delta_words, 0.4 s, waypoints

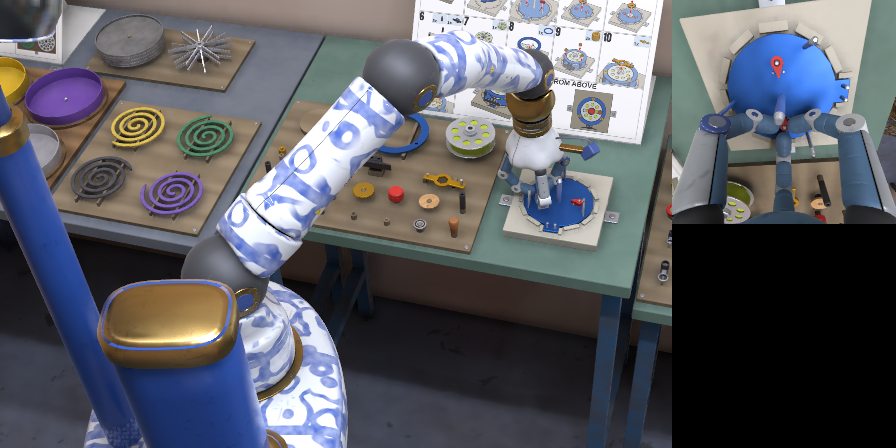R 198 1301 1306, 8 100 -2, -81 5 -58, 11, tips 0 -14 132, 12 6 132, -12 6 132. Base. Camera 1317, -7 71 70, 99 10 0

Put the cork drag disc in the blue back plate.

R up 7 open 1t500499500i501501500m499500500 B500500500
